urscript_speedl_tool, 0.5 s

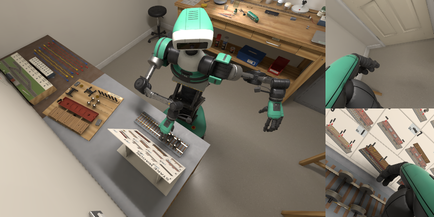R -17 913 394, 0 100 0, -64 0 -77, 68, tips 15 5 124, 23 88 125, 6 88 125, -10 40 65, -22 40 58. L 531 798 419, 0 100 1, 7 -1 100, 96, tips 15 12 123, 21 -106 124, 4 -106 125, -13 -107 122, -28 -104 102. Base. Camera 1826, -5 84 55, 100 5 0

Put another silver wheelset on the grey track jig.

speedl(in_tool([-0.249, 0.053, -0.008, -0.01, 0.01, -0.08]), a=5) # right
rq_move(74) # right
set_thumb([0.000, 0.000, 0.000]) # right
set_index([0.000, 0.000, 0.000]) # right
set_middle([0.000, 0.000, 0.000]) # right
set_ring([0.000, 0.000, 0.000]) # right
set_little([0.000, -0.002, 0.002]) # right
speedl(in_tool([0.000, 0.000, 0.000, 0.00, 0.00, 0.00]), a=5) # left
rq_move(0) # left
set_thumb([0.000, 0.000, 0.000]) # left
set_index([0.000, 0.000, 0.000]) # left
set_middle([0.000, 0.000, 0.000]) # left
set_ring([0.000, 0.000, 0.000]) # left
set_little([0.000, 0.000, 0.000]) # left
set_base([0.000, 0.000, 0.000])
